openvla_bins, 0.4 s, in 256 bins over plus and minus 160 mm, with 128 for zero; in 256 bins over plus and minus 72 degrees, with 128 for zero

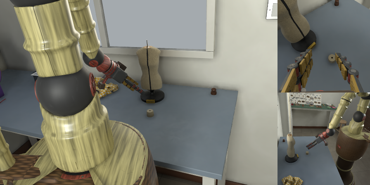R -8 -19 1159, 60 43 67, 54 41 -74, 58. Base. Camera 692, -11 -87 -48

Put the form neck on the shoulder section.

143 175 128 126 119 122 113 128 128 128
